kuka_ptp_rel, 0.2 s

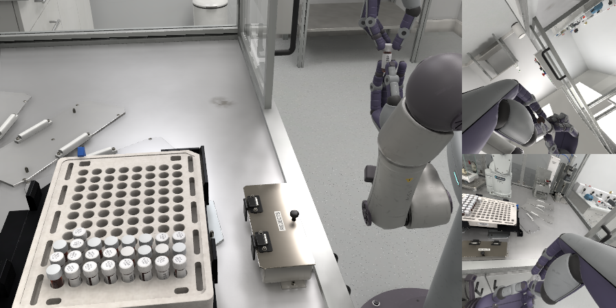R joints -68 26 101 -40 59 100, 341 153 295, -9 25 -96, 98 -17 -14, 10, tips 16 36 136, 23 62 138, 6 63 137, -12 58 134. L joints 30 47 135 79 104 -6, 332 163 247, 17 -29 94, -32 89 33, 1, tips 16 -42 136, 24 -64 138, 5 -54 138, -12 -55 134. Camera 402 1014 617, 21 -80 -57, -97 -25 0

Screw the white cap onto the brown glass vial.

R: PTP_REL {A1 -0.86, A2 4.73, A3 -7.88, A4 3.53, A5 11.69, A6 9.64}
R: GRIP(0.0)
L: GRIP(0.5)
